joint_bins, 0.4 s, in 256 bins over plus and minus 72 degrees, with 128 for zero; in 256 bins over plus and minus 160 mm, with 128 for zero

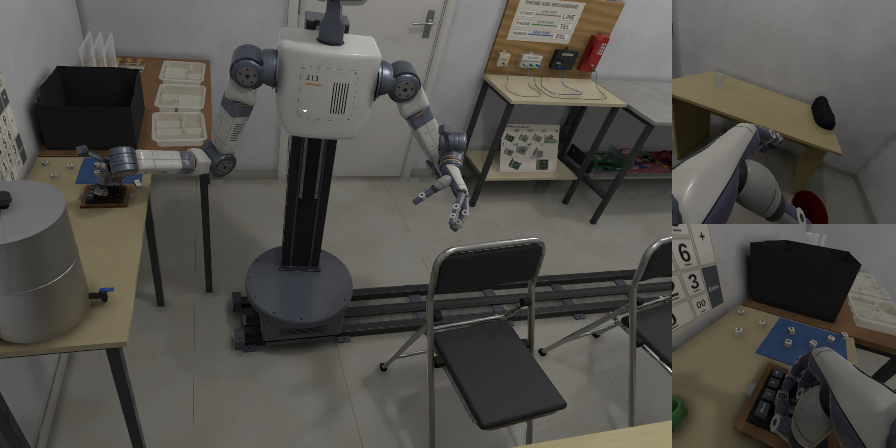R joints -7 14 53 104 -33 -106 118, 159 -670 36, 7 -46 -88, -99 -15 0, 4, tips 18 33 106, 18 59 109, 6 44 65, -10 42 58, -22 41 52. L joints -3 37 13 139 36 -67 77, 494 263 275, 52 -65 -56, -81 -58 -7, 96, tips 15 12 123, 21 -106 124, 4 -106 125, -13 -107 122, -28 -104 102. Torso joints 682. Base. Camera 1414 -153 955, -77 15 -62, 8 99 13

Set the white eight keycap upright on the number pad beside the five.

131 127 129 125 123 128 130 1 128 128 129 128 128 128 128 128 128 128 127 129 128 128 129 128 128 128 128 128 128 128 255 128 128 128 128 128 128 128 128 128 128 128 128 128 128 128 128 128 128 128
